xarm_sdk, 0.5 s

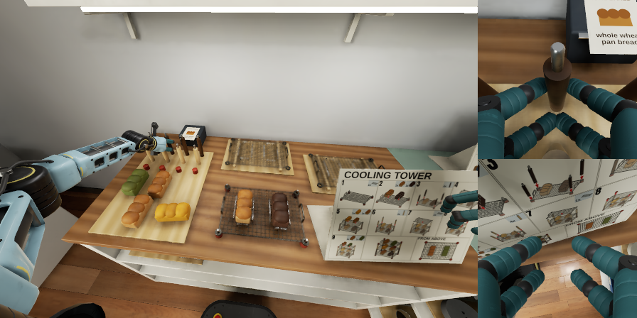R 352 -481 1082, 17 -4 -99, -21 -98 0, 27, tips 19 -22 131, 19 21 131, -19 21 131, -19 -21 131. L 709 425 929, 73 0 -68, 0 -100 0, 14, tips 18 15 130, 19 -15 130, -19 -7 127, -19 5 127. Base. Head 6 44. Camera 135 8 1431, 71 8 -70, 10 -99 0
right.set_servo_cartesian([351.6, -480.9, 1081.7, 179.8, -9.9, -12.1])
right.set_gripper_position(202)
right.move_thumb(18.6, -21.8, 131.3)
right.move_index(18.6, 21.0, 131.3)
right.move_middle(-18.6, 21.0, 131.3)
right.move_ring(-18.6, -21.1, 131.3)
left.set_servo_cartesian([709.3, 424.5, 928.9, -179.9, -47.2, 0.1])
left.set_gripper_position(106)
left.move_thumb(18.1, 14.7, 130.2)
left.move_index(18.6, -15.5, 130.4)
left.move_middle(-18.6, -6.7, 127.1)
left.move_ring(-18.6, 4.6, 126.9)
base.move(0.0, 0.0, 0.0)
head.move(6.0, 43.9)

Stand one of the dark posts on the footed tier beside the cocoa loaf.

right.set_servo_cartesian([351.6, -480.8, 1081.7, 179.8, -9.9, -12.1])
right.set_gripper_position(201)
right.move_thumb(18.6, -21.8, 131.7)
right.move_index(18.6, 21.4, 131.3)
right.move_middle(-18.6, 21.4, 131.3)
right.move_ring(-18.6, -21.4, 131.3)
left.set_servo_cartesian([708.2, 423.5, 1035.0, -179.9, -47.2, 0.1])
left.set_gripper_position(1)
left.move_thumb(18.2, 1.4, 125.2)
left.move_index(18.6, 5.7, 121.2)
left.move_middle(-18.6, 3.5, 121.4)
left.move_ring(-18.6, -6.1, 121.6)
base.move(-0.2, 0.0, 0.0)
head.move(5.9, 43.9)
